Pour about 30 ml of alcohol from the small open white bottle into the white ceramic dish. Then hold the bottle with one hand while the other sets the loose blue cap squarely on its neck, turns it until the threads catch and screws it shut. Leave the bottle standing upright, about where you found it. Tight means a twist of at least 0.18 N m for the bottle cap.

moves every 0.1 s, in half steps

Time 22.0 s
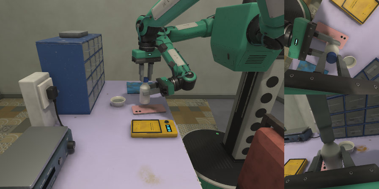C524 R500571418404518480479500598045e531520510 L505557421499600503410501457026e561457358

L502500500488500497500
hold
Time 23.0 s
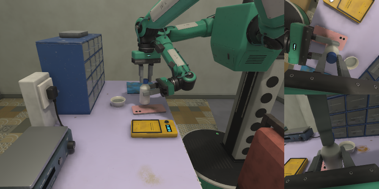C524 R500571418404518477477500597045e530519510 L505558420500600500404500472026e559458359

R504496498500482500500 L500500502500578500500
R504496498500478502500 L502500502500594500500
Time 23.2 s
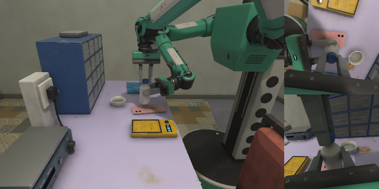C524 R500571417406518471470500595045e530518513 L504558420500600500400500501026e559460358

R504496498500478502500 L500500502500602500500
R504496498500478500500 L502502502500604500500e495534484
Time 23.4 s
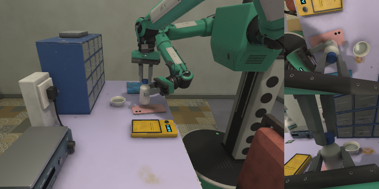C524 R501571417409518463463500593045e529516515 L504558420500600500407500537026e559462357

R504496498500478500500 L500500504502604500500
R504496498500478500500 L502500502500604500500
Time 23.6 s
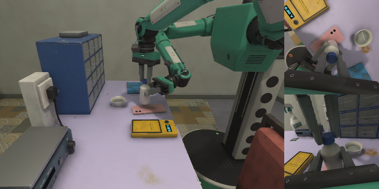C524 R501571417412518456455500589045e528515518 L504559420500600500427500568026e559465355

R504496498500478500500 L500500504500604500500
R504496500500478502500 L502500504500604500500e495526492
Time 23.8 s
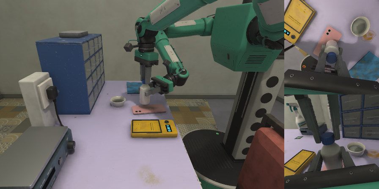C524 R501571417416518449449500586045e527513521 L504559420500600500456500590026e559467354

R504496498500476502500 L502502504500604500500
R504496498500476502500 L502502504500604500500
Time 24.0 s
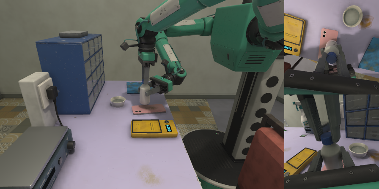C524 R501571416420518442441500581045e526511524 L504559420499600500492500600026e559469352

R504494498500478500500 L502500504500604498500
R504494498500478500500 L502500504500604498500e494504504
